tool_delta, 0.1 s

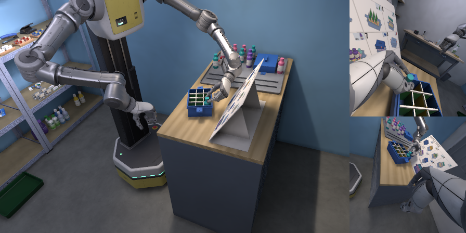R -200 719 865, 0 100 0, 88 0 48, 31, tips 13 18 134, 16 83 135, 7 47 80, -11 44 71. L 99 776 1104, -85 51 -14, -17 0 99, 14, tips 15 -30 134, 16 -72 135, 7 -48 68, -11 -46 60. Base. Camera 1700, -7 62 78, 99 11 0

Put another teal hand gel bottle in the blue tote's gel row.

R500500500t500500500i500500500m500500500r500500500 L518506484499494501501t500501500i500500500m500502507r500502506 B500500500
